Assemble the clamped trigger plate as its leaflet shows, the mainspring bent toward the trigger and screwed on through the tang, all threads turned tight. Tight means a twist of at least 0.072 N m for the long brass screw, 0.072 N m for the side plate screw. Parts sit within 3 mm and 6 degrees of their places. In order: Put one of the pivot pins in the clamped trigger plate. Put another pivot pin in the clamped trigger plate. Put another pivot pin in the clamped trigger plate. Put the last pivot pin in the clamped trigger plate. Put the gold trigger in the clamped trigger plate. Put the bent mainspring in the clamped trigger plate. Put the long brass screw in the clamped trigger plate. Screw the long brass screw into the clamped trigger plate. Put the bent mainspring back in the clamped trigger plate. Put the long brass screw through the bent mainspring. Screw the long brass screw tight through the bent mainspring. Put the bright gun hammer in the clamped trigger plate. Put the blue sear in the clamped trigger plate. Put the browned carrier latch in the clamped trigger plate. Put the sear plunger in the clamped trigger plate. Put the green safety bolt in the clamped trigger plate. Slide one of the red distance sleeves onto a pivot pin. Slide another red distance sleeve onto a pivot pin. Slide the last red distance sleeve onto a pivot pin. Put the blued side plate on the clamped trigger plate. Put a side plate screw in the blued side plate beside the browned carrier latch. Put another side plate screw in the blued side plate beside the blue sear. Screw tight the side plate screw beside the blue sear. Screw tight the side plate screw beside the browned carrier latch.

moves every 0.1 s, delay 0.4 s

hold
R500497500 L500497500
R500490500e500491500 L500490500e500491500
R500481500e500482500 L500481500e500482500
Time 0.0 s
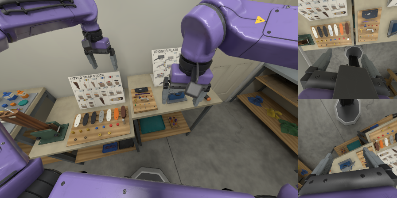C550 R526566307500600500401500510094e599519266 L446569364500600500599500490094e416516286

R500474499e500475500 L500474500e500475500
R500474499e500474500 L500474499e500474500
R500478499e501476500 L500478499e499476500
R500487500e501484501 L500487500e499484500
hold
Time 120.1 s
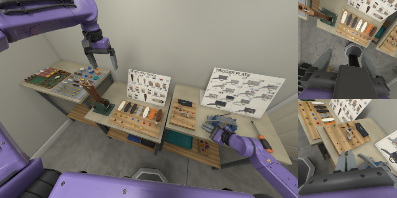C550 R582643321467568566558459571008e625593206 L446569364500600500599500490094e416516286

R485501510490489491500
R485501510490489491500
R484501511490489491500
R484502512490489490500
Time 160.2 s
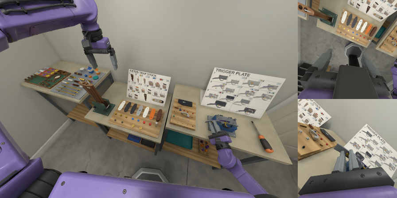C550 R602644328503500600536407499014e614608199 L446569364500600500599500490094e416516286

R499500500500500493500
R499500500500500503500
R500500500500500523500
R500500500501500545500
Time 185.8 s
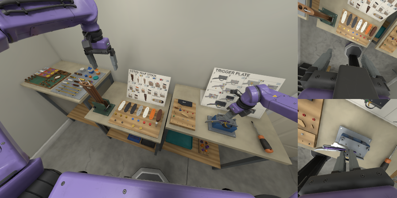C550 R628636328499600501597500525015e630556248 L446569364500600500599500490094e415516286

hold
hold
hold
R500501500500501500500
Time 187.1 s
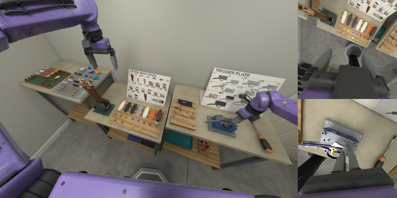C550 R635641325500600500597500523015e631558246 L446569364500600500599500490094e416516286

R499503500
R500506500
R500506500
R500503500500500500517
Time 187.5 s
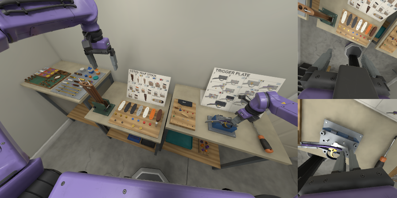C550 R635641325500600500597500523015e631559246 L446569364500600500599500490094e416516286

hold
hold
hold
R500499500
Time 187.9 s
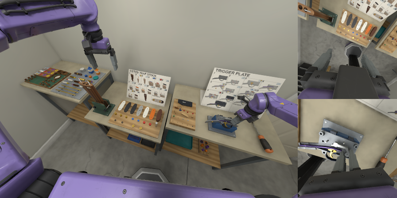C550 R635643325500600500597500523016e631559247 L446569364500600500599500490094e416516286

R500494500
R498488501500499500500
R489484505500496500500
R476483512500492500500
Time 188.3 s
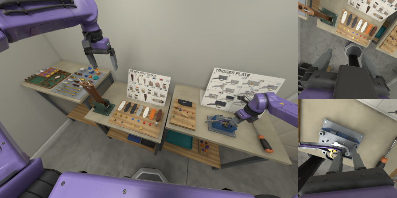C550 R635643325500600500597500523032e631559247 L446569364500600500599500490094e416516286

R460489521500487500500
R447496528500482500497
R438504532500479500500
R434508534500478500500
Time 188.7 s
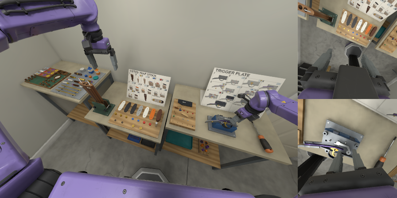C550 R630638328500600500596500529032e631557248 L446569364500600500599500490094e415516286

R433512534500477501500
R433514534501477501500
R434516533501477501500
R434518533501478501500
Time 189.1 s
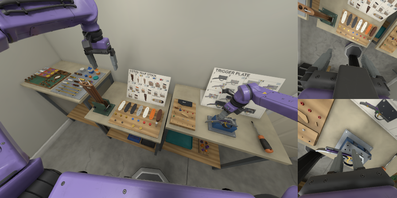C550 R609639339501600499586499552029e625551261 L446569364500600500599500490094e416516286

R435520533501478501500
R437521533501479501500
R443522530501481500500
R451521526500483500500
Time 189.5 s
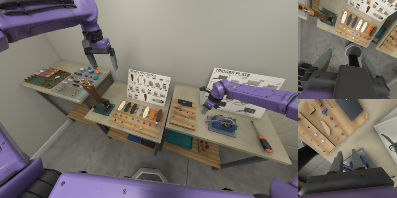C550 R586645351500600499569500573029e614551279 L446569364500600500599500490094e416516286

R463521519501487500500
R474519514501491501500
R486514508501495501500
hold
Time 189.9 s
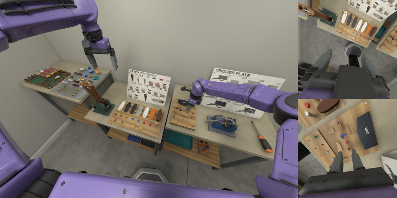C550 R567652361501600499550501586029e600557293 L446569364500600500599500490094e416516286

hold
hold
hold
R500506500
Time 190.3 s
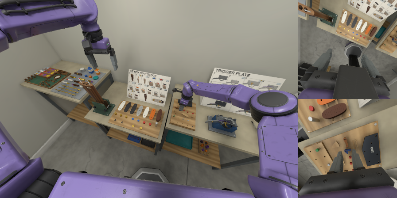C550 R562657363500600500545500589029e594562297 L446569364500600500599500490094e416516286

R500512500
R500516500
R500514500
hold
R500504499
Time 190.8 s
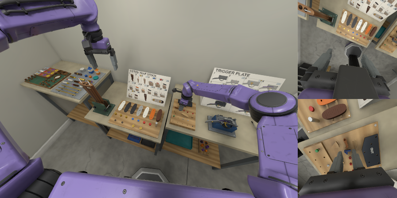C550 R562658364500600500545500589029e594563297 L446569364500600500599500490094e416516286

hold
R500501500500500500471
hold
hold
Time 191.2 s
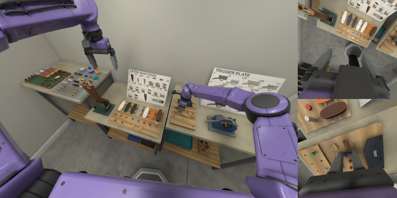C550 R562662364500600500545500589029e593565298 L446569364500600500599500490094e416516286

hold
hold
hold
R500494500
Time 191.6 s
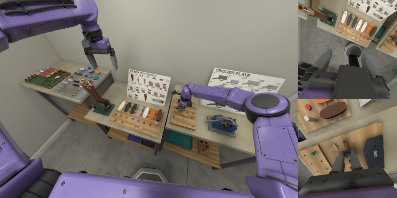C550 R562662364500600500545500589022e594565298 L446569364500600500599500490094e416516286

R502486499
R509477496
R519473491
R534471484
R547472478
R557474474
R561476472499501500500
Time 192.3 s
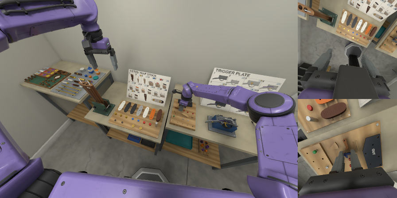C550 R564657363500600500545500589022e597561295 L446569364500600500599500490094e416516286

R563479471
R563480470e532489458
R562483470
R561485471
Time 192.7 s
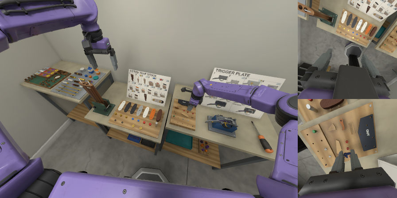C550 R582646354500600501545500589022e610554284 L446569364500600500599500490094e416516286

R557490473
R551494477499501499500
R540501482
R529506487
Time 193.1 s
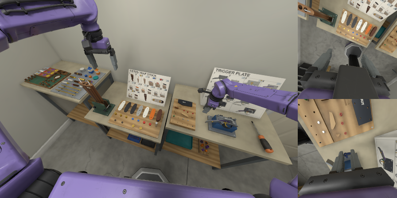C550 R601640345499600501546500589022e621551268 L446569364500600500599500490094e416516286

R516506492
R507503497
hold
hold
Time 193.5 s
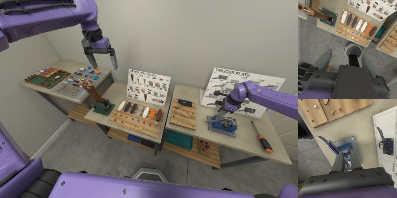C550 R618638338500600500546500589022e626553259 L446568364500600500599500490094e415516286

hold
R500501500
R500502500
R500503500500501500500
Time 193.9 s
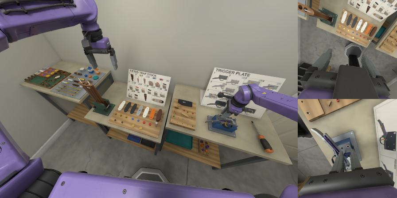C550 R621640336500600500546500589022e627553259 L446569364500600500599500490094e416516286

R500504500
R500506500
R500506500
R500505500
hold
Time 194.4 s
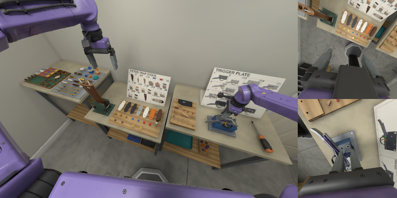C550 R621641336500600500547500588022e627554259 L446568364500600500599500490094e416516286

hold
hold
hold
R500501500
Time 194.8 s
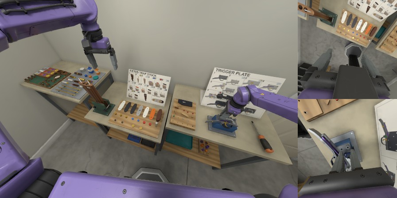C550 R621642336500600500547500588022e627554259 L446569364500600500599500490094e416516286

hold
R500501500500500500517
hold
hold
